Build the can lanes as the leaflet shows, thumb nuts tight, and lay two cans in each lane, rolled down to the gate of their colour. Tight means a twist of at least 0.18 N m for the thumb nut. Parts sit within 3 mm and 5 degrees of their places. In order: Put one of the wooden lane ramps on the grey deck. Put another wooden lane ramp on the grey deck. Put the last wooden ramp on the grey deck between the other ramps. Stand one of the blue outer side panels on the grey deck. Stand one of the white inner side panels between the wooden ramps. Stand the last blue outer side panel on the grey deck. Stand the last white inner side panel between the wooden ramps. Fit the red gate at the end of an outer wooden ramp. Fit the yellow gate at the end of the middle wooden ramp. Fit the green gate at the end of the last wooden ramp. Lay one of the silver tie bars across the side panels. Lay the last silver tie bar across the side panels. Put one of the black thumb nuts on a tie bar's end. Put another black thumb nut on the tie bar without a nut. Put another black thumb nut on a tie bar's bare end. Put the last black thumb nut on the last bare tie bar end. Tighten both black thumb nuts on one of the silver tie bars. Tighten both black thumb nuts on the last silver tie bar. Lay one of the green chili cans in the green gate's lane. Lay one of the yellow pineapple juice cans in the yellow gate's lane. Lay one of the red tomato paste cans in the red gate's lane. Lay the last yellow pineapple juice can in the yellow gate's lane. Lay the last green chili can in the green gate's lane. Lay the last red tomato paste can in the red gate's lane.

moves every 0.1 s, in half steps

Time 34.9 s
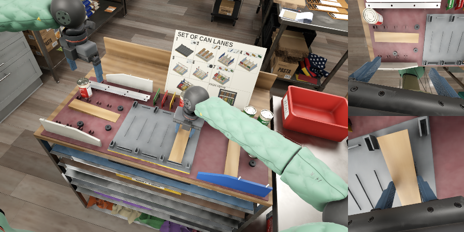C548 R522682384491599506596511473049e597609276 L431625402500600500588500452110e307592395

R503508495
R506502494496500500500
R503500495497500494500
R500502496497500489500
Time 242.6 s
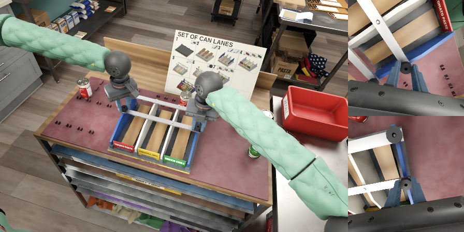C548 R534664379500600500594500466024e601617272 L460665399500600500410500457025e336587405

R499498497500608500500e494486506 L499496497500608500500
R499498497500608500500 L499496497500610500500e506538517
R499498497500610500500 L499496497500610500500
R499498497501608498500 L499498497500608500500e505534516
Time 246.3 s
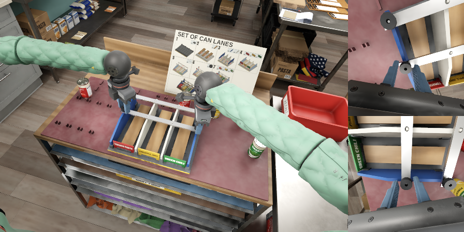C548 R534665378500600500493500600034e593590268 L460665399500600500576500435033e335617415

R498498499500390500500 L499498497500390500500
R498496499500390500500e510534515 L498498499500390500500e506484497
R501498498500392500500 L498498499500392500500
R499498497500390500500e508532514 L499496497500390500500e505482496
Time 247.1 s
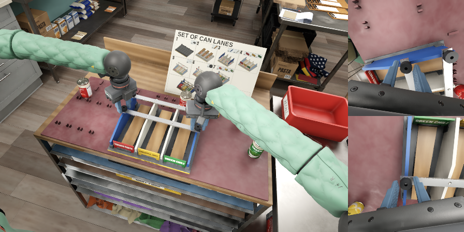C548 R534665379500600500401500488034e597602270 L460665399500600500562500579033e335609413

R499498497500392500500 L499498497500392500500
R499496497500392500500e505528512 L499496497502392501500e506480497
R499498497500392500500 L499498497500392500500
R499498497500392500500e505526512 L501496498501392498500e507480495
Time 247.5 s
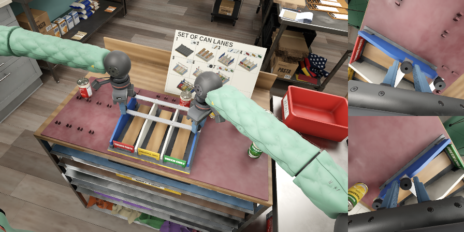C548 R534665378501600500438500421034e599607270 L460665399500600500488500599033e334604411

R498498499500392500500 L498498499500392500500
R498496499500390500500e504524514 L499496497500390500500e510476494
R499498497499390502500 L499498497500390500500
R499498497500390500500e503524511 L499496497502390501500e511474492
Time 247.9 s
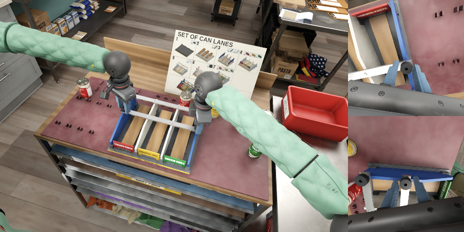C548 R534665378500600500514500401034e600611271 L460665399500600500420500560033e334598409

R499498497500390500500 L498498499500390500500
R498496499500390500500e502522513 L498496499500390500500e511474492
R498496499500390500500 L498496499500390500500
R498498499500392500500 L499496497502392501500
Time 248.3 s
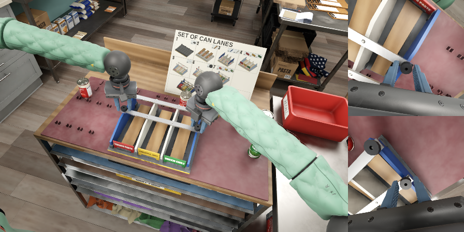C548 R534665378500600500581500441034e600615271 L460665399500600500401500484033e335592407

R499500497500390500500e500524512 L499498497500390500500e517474491
R499498497500390500500 L501496498500390500500
R499496497500392500500e500520512 L498496499500392500500
R498496499500414500500 L498496499500416500500
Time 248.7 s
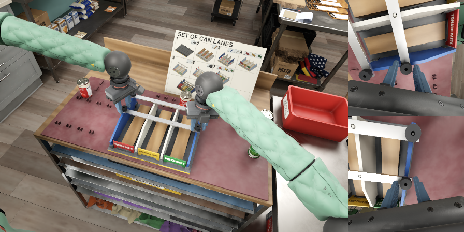C548 R534665378500600500599500516034e601619272 L460665399500600500442500419033e336585403

R498496499500458500500 L498496499500458500500
hold
R498498499
R498498499500500500486 L497498496500502500487
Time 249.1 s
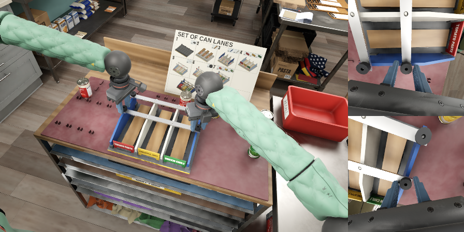C548 R534665379500600500596500527034e601620272 L460665399500600500451500413033e336584403

hold
L499498497500500500500
hold
hold
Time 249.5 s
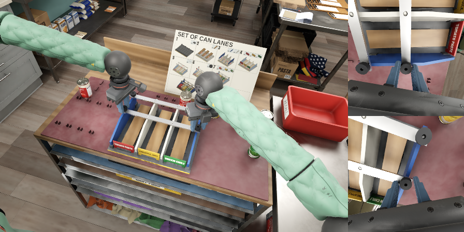C548 R534665379500600500596500527034e601620272 L460665399500600500451500413025e336584403

L499496497500500500494
hold
hold
R499496497500524500500 L499496497500524500500
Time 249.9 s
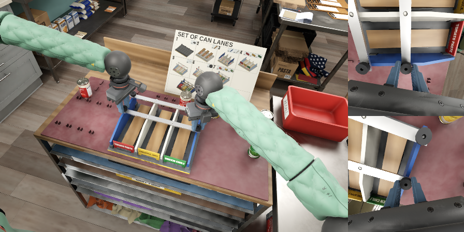C548 R534665379500600500597500525025e601620272 L460665399500600500449500414025e336584403

R499496497500568500495e496492507 L499498497500566500500e507522513
R498496499501598498500 L498498499500596500500
R498498499501608498500e494484506 L498496499500608500500
R498496499500608500500 L498498499500608500500
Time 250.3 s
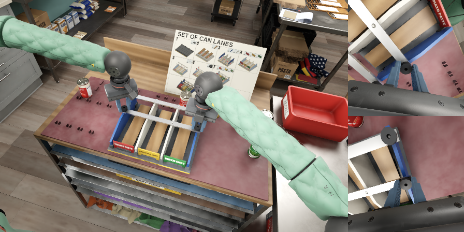C548 R534665378500600500590500456024e601617272 L460665399500600500406500467025e335589405

R499496497500608500500 L499498497500610500500e508534518
R499498497500608500500 L499498497500608500500
R499498497500608500500e494486506 L499496497500608500500e505532516
R499498497500612500500 L499496497500612500500
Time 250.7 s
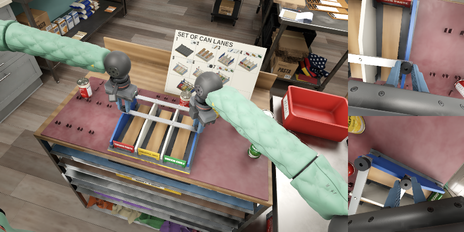C548 R534665379500600500532500405024e600613271 L460665399500600500410500544025e335595408

R499496497500610500500e494484506 L499498497500610500500e507534516
R499496497500612500500 L499498497500610500500
R499498497500610500500e493482508 L499498497500610500500e509530512
R499498497500610500500 L501496498500612500500
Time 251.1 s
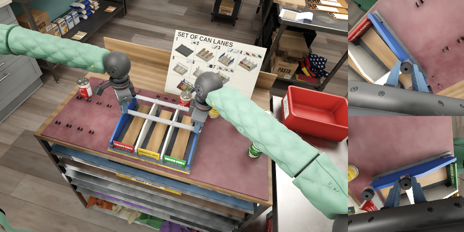C548 R534665379500600500454500411024e599609270 L460665399500600500469500595025e334601410

R499496497500610500500 L501496498500612500500e509530512
R499496497500610500500 L501496498500610500500
R499496497500612500500e491478509 L499498497500610500500e508528511
R499496497500612500500 L499496497500610500500
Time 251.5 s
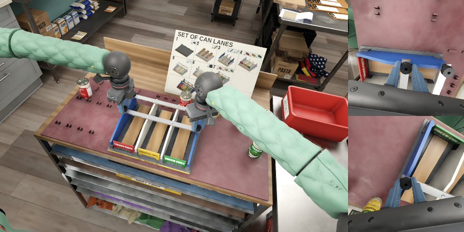C548 R534665379500600500404500471024e598604269 L460665399500600500547500588025e334606412

R499496497500610500500 L499498497500608500500e510528510
R499498497498610499500e490480510 L499498497500612500500
R499496497498608499500 L500496496500610500500
R499496497500608500500e488478509 L499496497500608500500e510528510
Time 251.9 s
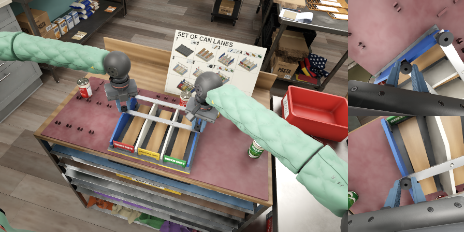C548 R534665379500600500413500550024e596599269 L460665399500600500597500526025e335611413

R499498497500608500500 L500498496499608502500
R497496496500608500500 L500498496500608500500e511524509
R499496497500612500500 L500496496500612500500
R498496499500608500500e485474510 L499496497499608502500e511524509
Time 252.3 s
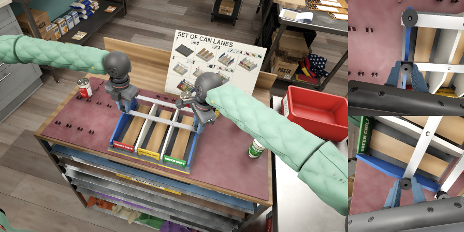C548 R534665378500600500475500597024e594594268 L460665399500600500586500450025e335616415

R498498499500608500500 L499498497499608502500
R498496499500610500500 L499498497500610500500e510524508
R498496499500610500500 L499498497500610500500
R499496497500588500500e484476512 L499496497500586500500
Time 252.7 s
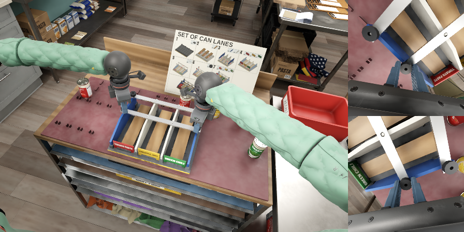C548 R534665379500600500551500586024e591587268 L460665399500600500525500403025e336620416

R499496497500544500500 L499496497500544500500
hold
hold
hold
R499496497500500500510 L499496497500500500510
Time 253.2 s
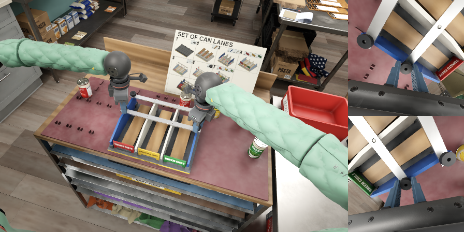C548 R534665379500600500560500580024e590585267 L460665399500600500514500401025e336621416

L499496497500500500508
hold
hold
hold
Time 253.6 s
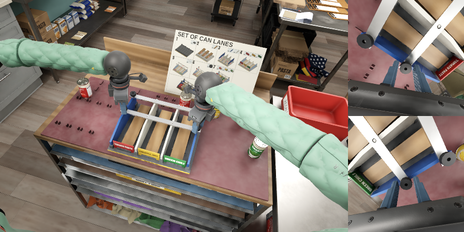C548 R534665378500600500560500580034e590585267 L460665399500600500514500401033e336621416

hold
R498498499500476500500 L499498497500476500500
R498498499500436500500 L499498497500436500500e507490499
R499498497500406500500 L499498497500408500500
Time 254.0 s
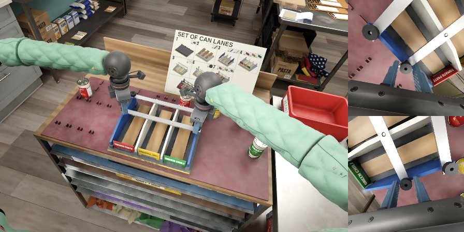C548 R534665379500600500533500594034e591587268 L460665399500600500543500410033e336620416

R499496497500398500500 L499496497500398500500e504484497
R499498497500396500500 L499498497500396500500
R499498497500396500500e510534515 L498496499500396500500
R499498497500396500500 L498498499500398500500
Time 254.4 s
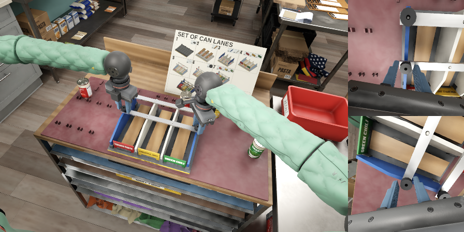C548 R534665378500600499459501591034e594594268 L460665399500600500593500464033e335616415

R498496499502396501500e508528514 L499496497500396500500e506482497
R499498497502396501500 L499498497500394500500
R499496497500396500500 L499496497500396500500e506484497
R499500497500396500500e506530515 L499496497500398500500
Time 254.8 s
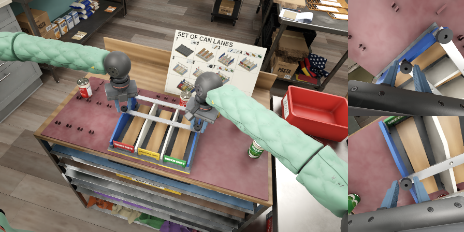C548 R534665378500600499407500537034e596599269 L460665399500600500592500539033e335612413

R498498499501396498500 L500496500500398500500
R498496499502396501500 L498498499500396500500e506482497
R498498499500396500500 L499498497501396498500
R499496497500396500500e504524514 L499496497503396499500
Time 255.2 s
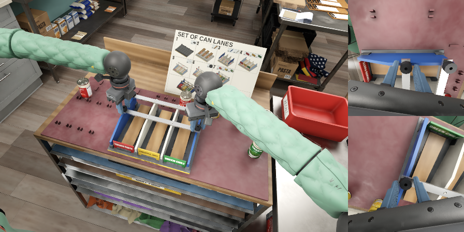C548 R534665379500600500407500462034e598604270 L460665399500600500540500592033e334607412

R499498497500394500500 L498496499500394500500
R499496497500396500500 L499498497500396500500e509480496
R499500497500396500500 L499498497500396500500
R499496497500396500500e503522511 L499496497500396500500
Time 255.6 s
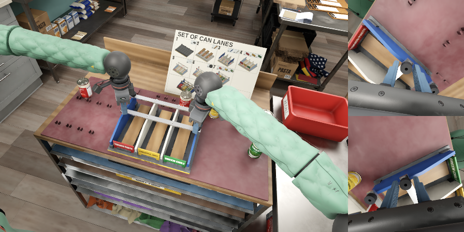C548 R534665378500600500460500409034e599609270 L460665399500600500465500594033e334602410

R500498500500396500500 L498496499500398500500
R498496499500396500500 L498496499500398500500e510478494
R499498497500394500500 L499498497500394500500
R499498497500396500500e502522513 L499496497500396500500
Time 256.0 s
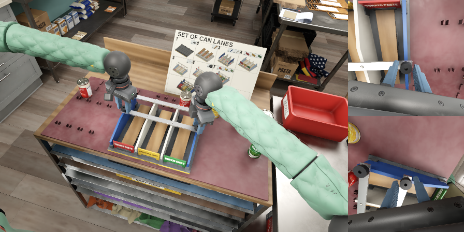C548 R534665378500600500535500406034e600613271 L460665399500600500410500543033e334597408

R498498499500398500500 L499496497500398500500
R498496499500420500500 L498496499500420500500e515480494
R499498497500460500500 L498498499500460500500
hold
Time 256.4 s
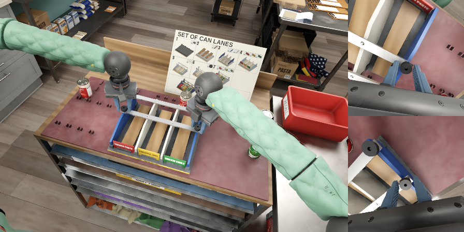C548 R534665378500600500573500432034e601616271 L460665399500600500400500498033e335592407

R498496499500500500500 L499498497
R498498499500500500466 L499498497500500500467
R498498499
hold
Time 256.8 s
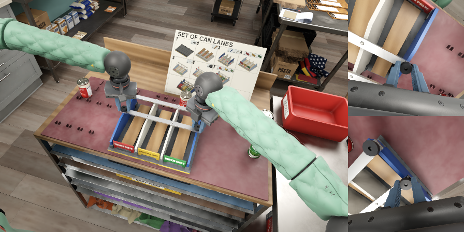C548 R534665379500600500573500432024e601616271 L460665399500600500400500498026e335592407

hold
hold
hold
R498496499500520500500 L498498499502522501500
R498496499500554500500e496492507 L498498499502560501500
